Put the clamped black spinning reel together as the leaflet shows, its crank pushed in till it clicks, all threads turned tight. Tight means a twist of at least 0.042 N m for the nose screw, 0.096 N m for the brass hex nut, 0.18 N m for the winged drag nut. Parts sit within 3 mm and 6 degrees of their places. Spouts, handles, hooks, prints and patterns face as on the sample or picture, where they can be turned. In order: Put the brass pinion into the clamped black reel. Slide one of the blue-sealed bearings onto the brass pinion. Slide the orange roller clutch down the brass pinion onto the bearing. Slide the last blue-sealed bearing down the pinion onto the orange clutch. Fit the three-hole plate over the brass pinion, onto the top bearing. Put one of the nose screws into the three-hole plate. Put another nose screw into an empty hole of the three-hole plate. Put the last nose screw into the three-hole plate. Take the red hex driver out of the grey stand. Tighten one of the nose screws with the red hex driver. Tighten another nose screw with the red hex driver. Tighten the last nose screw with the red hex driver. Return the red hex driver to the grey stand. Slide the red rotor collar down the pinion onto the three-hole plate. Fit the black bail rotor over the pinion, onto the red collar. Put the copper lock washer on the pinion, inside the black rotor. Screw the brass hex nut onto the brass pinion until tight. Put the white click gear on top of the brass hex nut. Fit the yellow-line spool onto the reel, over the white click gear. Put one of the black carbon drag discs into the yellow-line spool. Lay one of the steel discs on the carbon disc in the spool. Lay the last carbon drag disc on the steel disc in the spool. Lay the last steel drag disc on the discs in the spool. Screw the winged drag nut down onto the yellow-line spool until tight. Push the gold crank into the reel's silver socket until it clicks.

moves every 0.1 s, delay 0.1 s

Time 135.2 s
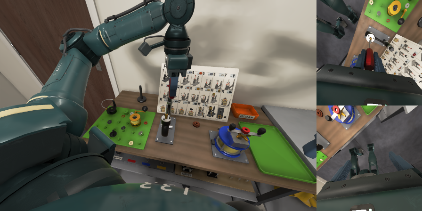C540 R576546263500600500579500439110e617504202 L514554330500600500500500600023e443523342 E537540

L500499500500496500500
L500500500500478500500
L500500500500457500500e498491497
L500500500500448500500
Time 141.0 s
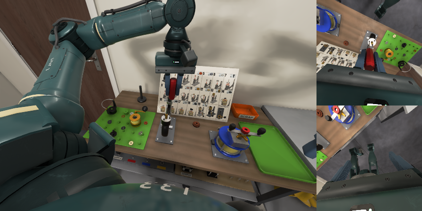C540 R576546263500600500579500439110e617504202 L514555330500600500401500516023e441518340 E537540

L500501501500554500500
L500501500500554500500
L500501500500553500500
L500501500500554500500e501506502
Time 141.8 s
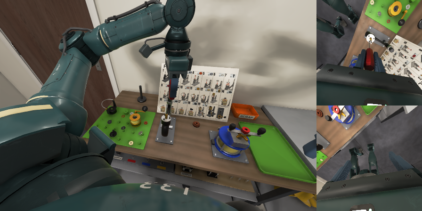C540 R576545263500600500579500439110e617504202 L514555330500600500499500600023e443523342 E537540

hold
L500498500
L500496500
L500494500
L500495500
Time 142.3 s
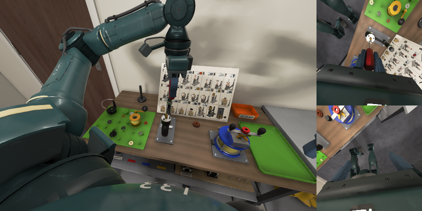C540 R576545263500600500579500439110e617504202 L514555330500600500500500600023e443523342 E537540

hold
L500499500500496500500
L500500500500477500500e498494498
L500500500500457500500
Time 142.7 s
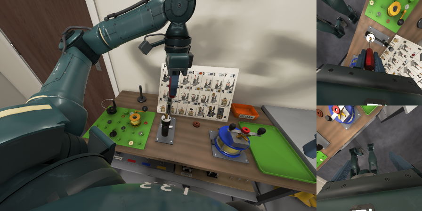C540 R576545263500600500579500439110e617504202 L514553330500600500497500600023e443522342 E537540

L500500500500448500500
L500500501500447500500e497493497
L500500501500447500500
L500499500500447500500
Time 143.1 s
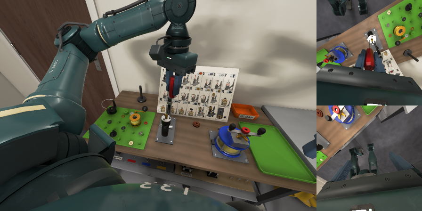C540 R576546263500600500579500439110e617504202 L514554330500600500431500573023e442519341 E537540

L500500500500446500500e497492497
L500500500500446500500
L499500500500447500500
L499500500500447500500e497492496
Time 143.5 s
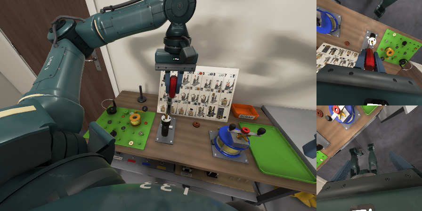C540 R576546263500600500579500439110e617504202 L514554330500600500400500500023e441516340 E537540

L500500500500447500500
L500499500499446500500
L500500500499446500500e498492496
L500500500500447500500
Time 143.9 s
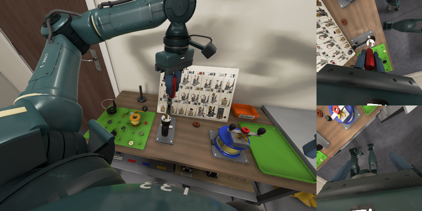C540 R576546263500600500579500439110e617504202 L514553330500600500432500427023e440513338 E537540

L500499499500447500500
L500499500500446500500e498490495
L500500500500446500500
L500500499500447500500
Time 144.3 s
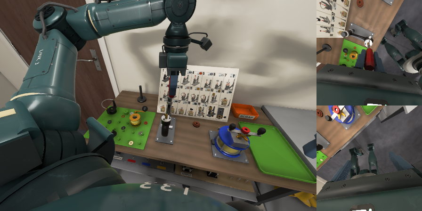C540 R576545263500600500579500439110e617504202 L514553330500600500507500400023e439509336 E537540

L500500500499447500500e498492495
L500500500499446500500
L500500500500446500500
L500500500500447500500e499490494
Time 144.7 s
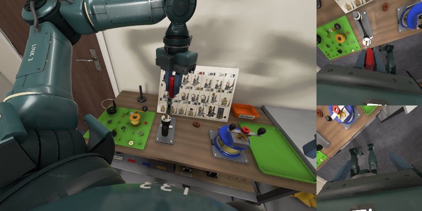C540 R576545263500600500579500439110e617504202 L513553330500600499578500437023e439506334 E537540

L500500500500446500500
L500499500500446500500
L500500499500446500500e499489493
L500500500500450500500
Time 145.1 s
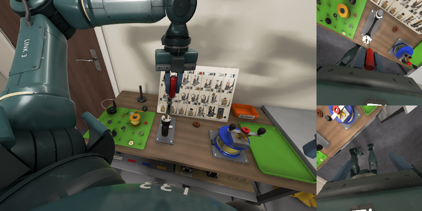C540 R576545263500600500579500439110e617504202 L514553330500600500599500513023e438502332 E537540

L500500500500470500500
L500500500500489500500
hold
hold
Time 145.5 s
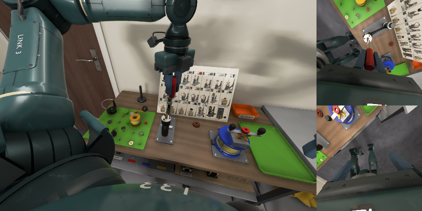C540 R576546263500600500579500439110e617504202 L513554330500600500581500558023e438499330 E537540

hold
L500501500
L500504500
L500507500500504500500
L500505500500522500500e500504503
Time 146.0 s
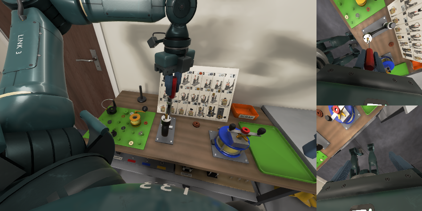C540 R576546263500600500579500439110e617504202 L513554330500600500582500558023e438499330 E537540

L500502501500542500500e500507505
L500501501500552500500
L500501501500554500500
L499501500501554500500e500509505
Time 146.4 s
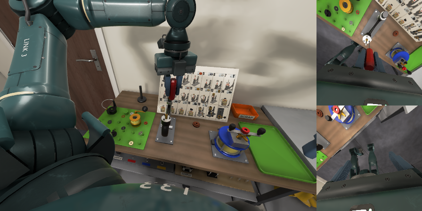C540 R576546263500600500579500439110e617504202 L514556330500600499600500508023e438503333 E537540

L499501500501554500500
L500501501500553500500
L500501501500553500500e501508504
L500501501500553500500
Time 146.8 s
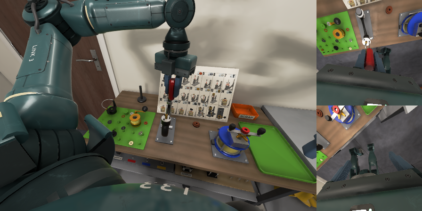C540 R576546263500600500579500439110e617504202 L514556330500600500574500432023e439507335 E537540

L500501500501553500500
L500501501501553500500e502507504
L500501501501554500500
L500501501501553500500
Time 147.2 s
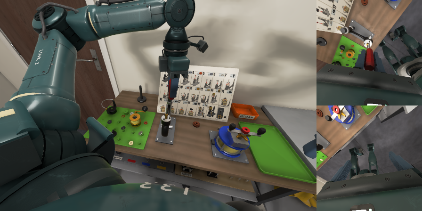C540 R576545263500600500579500439110e617504202 L513556330500600499501499400023e439511337 E537540

L500501501501554500500e502506503
L500501501501554500500
L500501501501554500500
L500501501501554500500e502507503
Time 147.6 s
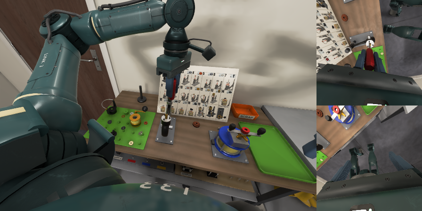C540 R576546263500600500579500439110e617504202 L514556330500600500428500431023e440514339 E537540

L501501501501553500500
L501501500501553500500e502504502
L500501500501554500500
L500501500501554500500
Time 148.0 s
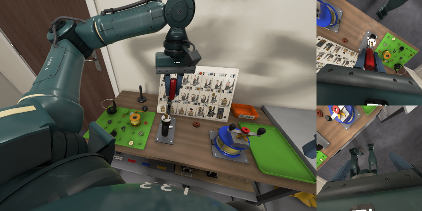C540 R576546263500600500579500439110e617504202 L514556330500600500400500505023e441517340 E537540

L500501500500554500500e502507503
L500501500500554500500
L500501500500554500500
L500501500500554500500e502506502
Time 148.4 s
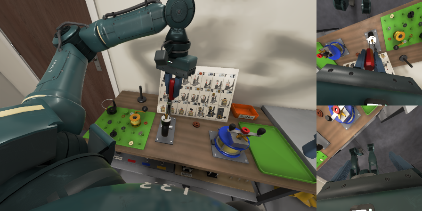C540 R576546263500600500579500439110e617504202 L514556330500600500435500576023e442520341 E537540

L500501500500550500500
L500501500500531500500
L500501500500511500500
hold
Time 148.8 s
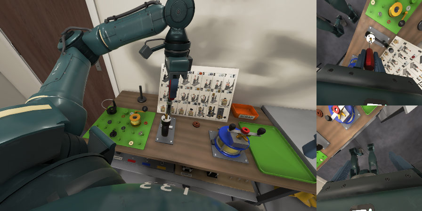C540 R576546263500600500579500439110e617504202 L514556330500600500498500600023e443523342 E537540

hold
L500498500
L500496500
L500494500
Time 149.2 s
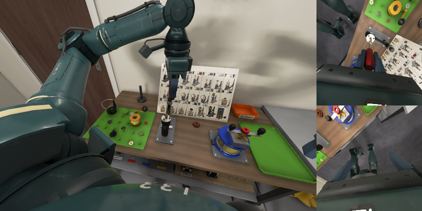C540 R576546263500600500579500439110e617504202 L514555330500600500499500600023e443523342 E537540

L500495500
L500497500
L500499500500496500500
L500499500500478500500e499495498
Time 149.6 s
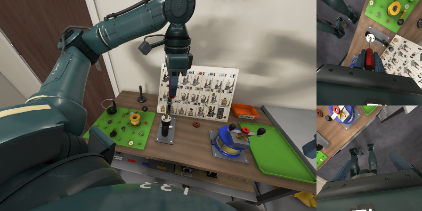C540 R576546263500600500579500439110e617504202 L514554330500600500498500600023e443522342 E537540

L501500500500460500500
L500500500500451500500e497493497
L500500500500449500500
L500500500500449500500
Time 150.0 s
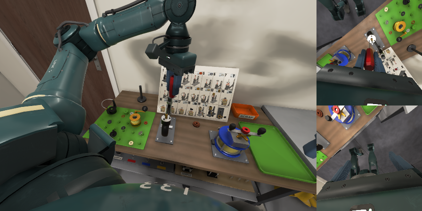C540 R576545263500600500579500439110e617504202 L514553330500600500441500581023e442519341 E537540

L500500500500450500500e498492497
L500500500500450500500
L500500500500449500500
L500500500500449500500e497493497
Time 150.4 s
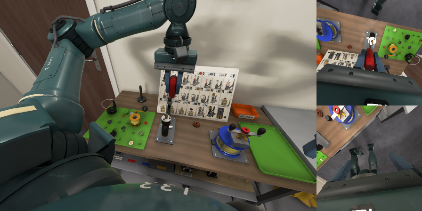C540 R576545263500600500579500439110e617504202 L514554330500600500402500517023e441516340 E537540

L499500500499449500500
L499499500499449500500e497492496
L500500501500449500500
L500500500500450500500
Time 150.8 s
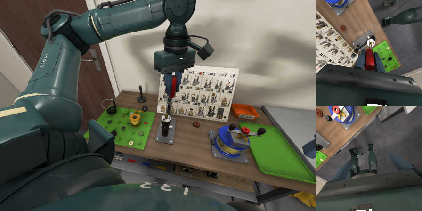C540 R576546263500600500579500439110e617504202 L514554330500600500418500443023e440514338 E537540

L500500499500449500500e498492496
L500499500500449500500
L500499500500449500500
L500500500499450500500e498491495
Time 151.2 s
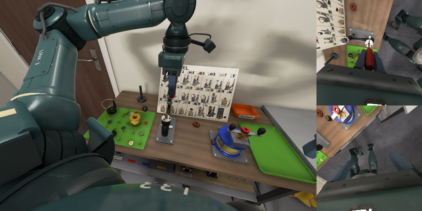C540 R576546263500600500579500439110e617504202 L514554330500600500481500402023e439510337 E537540

L500500500499450500500
L500500499500449500500
L500500500500449500500e499491495
L500500500500449500500
